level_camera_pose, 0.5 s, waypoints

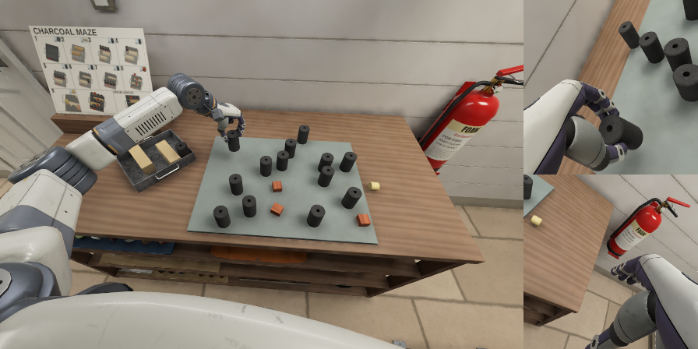R 569 338 121, 0 100 0, 21 0 98, 96, tips 15 -12 123, 21 106 124, 4 106 125, -13 107 122, -28 104 102. L -99 473 539, 1 100 0, -74 0 -67, 33, tips 15 -21 124, 24 -70 125, 6 -70 125, -10 -40 59, -21 -39 53. Base. Head 12 52. Camera 600, 0 79 61, 100 0 0
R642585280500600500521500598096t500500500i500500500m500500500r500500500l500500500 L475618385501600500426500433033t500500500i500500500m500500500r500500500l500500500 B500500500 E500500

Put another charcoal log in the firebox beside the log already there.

R642584280 L446612390501600500426500432019t502480495i498512497m500509497r499498498l500499499
